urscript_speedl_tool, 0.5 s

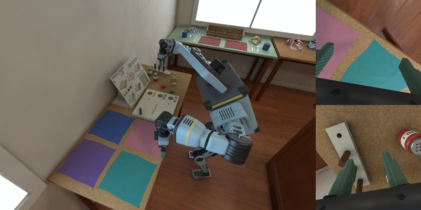R 66 817 1415, 1 100 -1, -53 0 -85, 46. L 45 776 485, 0 100 0, 4 0 -100, 110. Base. Camera 1749, 2 69 72, 100 -3 0

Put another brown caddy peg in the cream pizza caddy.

speedl(in_tool([-0.032, -0.115, 0.080, 0.00, -0.01, 0.12]), a=5) # right
rq_move(149) # right
speedl(in_tool([0.000, 0.000, 0.000, 0.00, 0.00, 0.00]), a=5) # left
rq_move(0) # left
set_base([0.000, 0.000, 0.000])
